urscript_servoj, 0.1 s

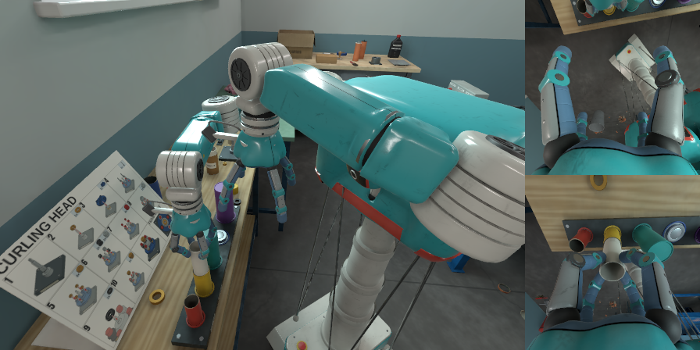R joints 78 31 -64 74 -98 94 50, 527 -114 177, -1 0 -100, -99 -12 1, 29, tips 0 -21 123, 21 0 123, 0 22 123, -22 0 123. L joints 106 23 -66 78 -75 100 -10, 418 -24 356, 0 0 -100, -1 -100 0, 126, tips 0 73 123, 73 0 123, 0 -73 123, -73 0 123. Torso joints 528. Base. Camera 619 307 663, -44 -70 -57, -85 52 2
servoj([1.3698, 0.5402, -1.1216, 1.2940, -1.7088, 1.6420, 0.8745]) # right
rq_move(196) # right
set_thumb([0.000, -0.021, 0.123]) # right
set_index([0.021, 0.000, 0.123]) # right
set_middle([0.000, 0.022, 0.123]) # right
set_ring([-0.022, 0.000, 0.123]) # right
servoj([1.8448, 0.3928, -1.1530, 1.3631, -1.3175, 1.7539, -0.1801]) # left
rq_move(0) # left
set_thumb([0.000, 0.073, 0.123]) # left
set_index([0.073, 0.000, 0.123]) # left
set_middle([0.000, -0.073, 0.123]) # left
set_ring([-0.073, 0.000, 0.123]) # left
set_torso([0.528])
set_base([0.000, 0.000, 0.0000])

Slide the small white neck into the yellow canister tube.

servoj([1.3583, 0.5383, -1.1279, 1.2940, -1.7170, 1.6296, 0.8728]) # right
rq_move(225) # right
set_thumb([0.000, -0.013, 0.120]) # right
set_index([0.012, -0.001, 0.119]) # right
set_middle([-0.001, 0.010, 0.119]) # right
set_ring([-0.012, -0.001, 0.119]) # right
servoj([1.8449, 0.3923, -1.1531, 1.3622, -1.3176, 1.7540, -0.1805]) # left
set_base([0.000, 0.000, -0.0003])
